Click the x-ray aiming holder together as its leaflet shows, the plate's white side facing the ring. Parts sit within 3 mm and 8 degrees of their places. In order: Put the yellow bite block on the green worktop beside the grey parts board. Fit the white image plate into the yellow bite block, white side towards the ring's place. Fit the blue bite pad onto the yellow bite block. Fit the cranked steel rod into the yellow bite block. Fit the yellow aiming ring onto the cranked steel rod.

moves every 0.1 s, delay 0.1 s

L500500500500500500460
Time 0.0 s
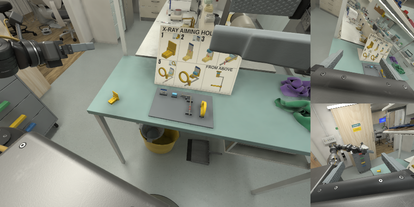C550 R523519294412507546546500589110e642540260 L442565363558529576581468451110e355534270

L499500502500501500460
L498502507500502499460
L500509511500504499500
L505519513499506500466
L509532513498507503500
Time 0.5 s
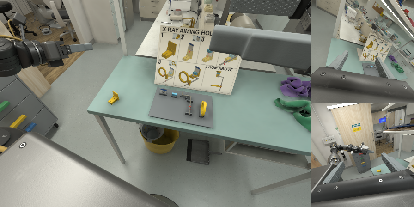C550 R523519294412507546546500589110e641540260 L442567367561529574579467448074e354536272

L512543511496507507500
L512548509495506511500
L511550507495505514500
L509549505495504516500
L508547504494503517500
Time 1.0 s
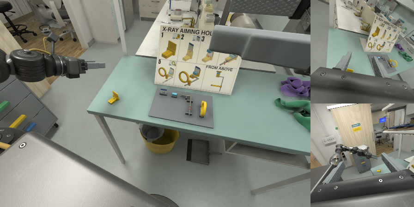C550 R523519294412507546546500589110e641540260 L448590371562544565577476441062e356543287

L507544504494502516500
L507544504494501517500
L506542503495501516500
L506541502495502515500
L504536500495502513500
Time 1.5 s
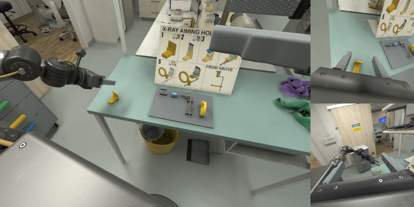C550 R523519294412507546546500589110e641540260 L451613373549566557580493440062e362554304

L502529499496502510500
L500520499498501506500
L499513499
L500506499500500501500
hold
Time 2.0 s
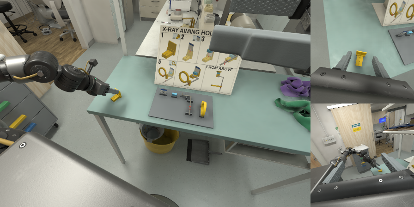C550 R523519294412507546546500589110e641540260 L452624373542574553579500438062e366561312

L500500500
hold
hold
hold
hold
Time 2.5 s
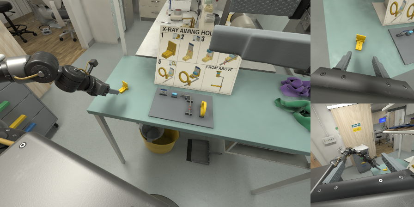C550 R523519294412507546546500589110e641540260 L452625373541574553579500438062e367562312

L502499504
L505498508
L509495515
L512493521
L515492527
L516493529
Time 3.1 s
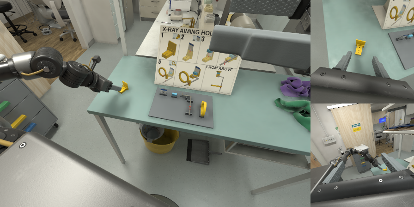C550 R523519294412507546546500589110e642540260 L455623379542574553578500438062e370565317

L512501522e515507517
L507509513
L502510505
L500508500
hold
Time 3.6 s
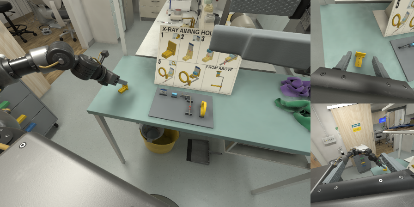C550 R523519294412507546546500589110e641540260 L460624388541574553579500438062e376569324

hold
hold
L502498504
L504497507
L506497510499500500500
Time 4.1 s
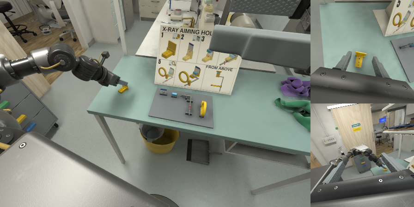C550 R523519294412507546546500589110e641540260 L461625389542574553579500438062e376569324

L506499511
L504502508
L502504504
hold
hold
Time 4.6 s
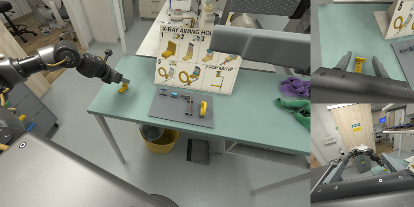C550 R523519294412507546546500589110e641540260 L463625393542575552578500438062e379571327

hold
hold
L500504501
L501510501500499500500
L501516501
L501518501
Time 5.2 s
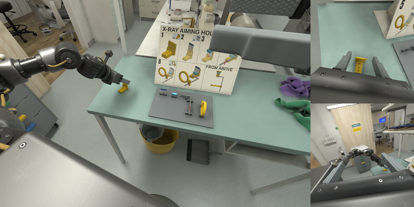C550 R523519294412507546546500589110e641540260 L463627393541575552579500438062e380572327

L501519501
L500518500
L500515500
L500511500
L500508500
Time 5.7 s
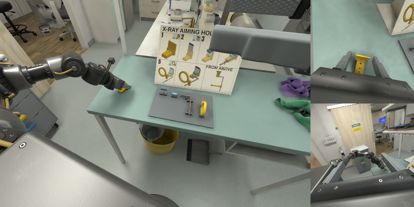C550 R523519294412507546546500589110e641540260 L463636393541575552579500439062e380576327

L500505500
hold
hold
L500500499501500500460
L500500499501500500460
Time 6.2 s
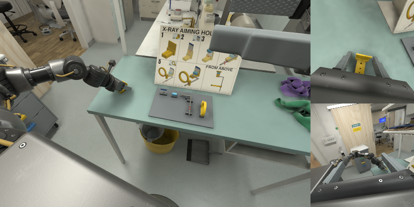C550 R523519294412507546546500589110e641540260 L463639394541575553579500439062e381577327

L500500500500500500460
L500500500500500500460
L500500500500500500460
hold
hold
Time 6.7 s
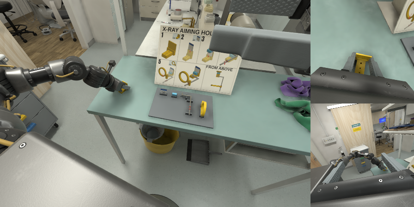C550 R523519294412507546546500589110e641540260 L463639393541574553579500439037e380577326

L500497500
L500494500
L500488500
L500485500
L500486500
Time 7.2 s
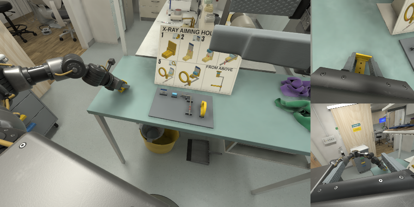C550 R523519294412507546546500589110e642540260 L463636393541574553579500439037e380576326

L500491500
hold
hold
hold
L500494499
L502488499
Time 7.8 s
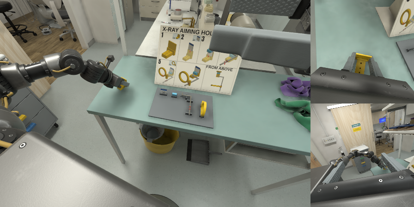C550 R523519294412507546546500589110e641540260 L463632394541574553579500439037e380574327

L509480499498499498500
L520476499495497496500
L535477499494496496500
R501500500 L549481498494495496500
L556488497494496496500
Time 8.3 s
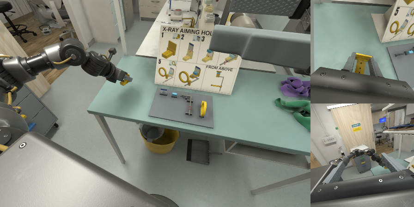C550 R523519294412507546546500589110e642540260 L471623393543575551581493442037e386573332

L558492496495496497500
L558495495497497498500
L557496494498498498500e551500525
L557498494499498499500e552499522
L557499493e555499519
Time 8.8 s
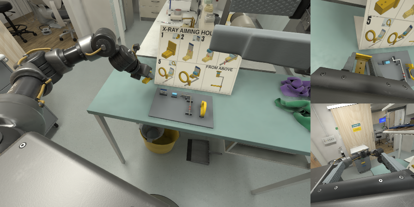C550 R523519294412507546546500589110e641540260 L499619391544576548584485447037e410575347

L557500492501499501500e555493516
L557501491502499501500e555491513
L556501491503499501500
L556502489502500501500
L555503489503500502500
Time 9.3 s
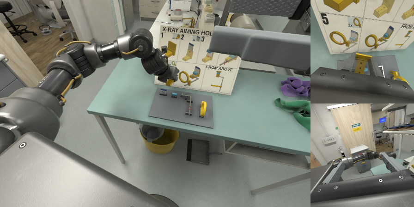C550 R523519294412507546546500589110e641540260 L529620387542576550585487449037e439573354

L555504488503500502500
L555505487504500502500
L555505486504501502500
L555507485504501503500
L553507485503500502500
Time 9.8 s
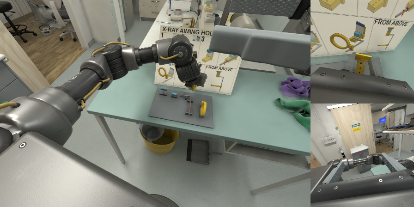C550 R523519294412507546546500589110e641540260 L557622381539575553585493448037e469573352

L553509483503500502500
L553511482503500502500
L551514481503500501500e549506471
L548517480502500501500
L538520483
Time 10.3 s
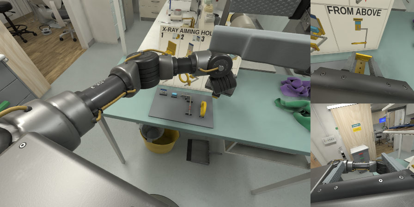C550 R523519294412507546546500589110e641540260 L582626373536574557585499448037e497573340

L527521488501500500500
L513520493
L505516497
L500510500
L499506500
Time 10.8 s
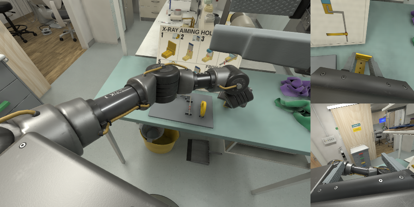C550 R523519294412507546546500589110e641540260 L597636367535573558586500448037e509577330

L500503500
hold
hold
hold
L499500500500500500515
hold
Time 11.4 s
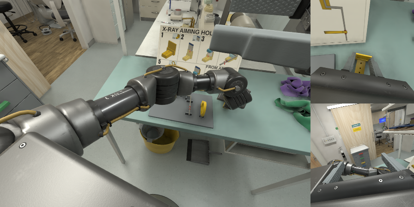C550 R523519294412507546546500589110e641540260 L597638367536573558585500448037e509577330

hold
hold
L500499500
L500494500
L500487500
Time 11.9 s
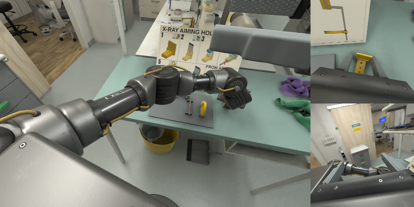C550 R523519294412507546546500589110e641540260 L597638367536573558585500448052e509578330

L500476500501501499500
L497469501502502497497
L482469506503505494500
L464475511504508491500
L450484513504507491500
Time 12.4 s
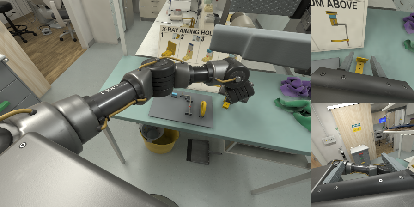C550 R523519294412507546546500589110e641540260 L594627367540570559584498445049e503573336

L444491511502504493500
L441495508501499497500
L441496505500495500500
L441496503499491502500
L439495504498489503500e476483509
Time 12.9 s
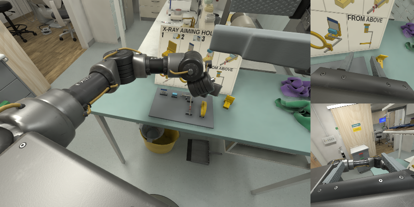C550 R523519294412507546546500589110e642540260 L567621372549563560581492442049e473576350

L439493504497487504500e484461511
L439492505496486505500e489436508
L438492504496485506500e492429505
L437493505496485507500e490431500
L440496506497487506500e487444497
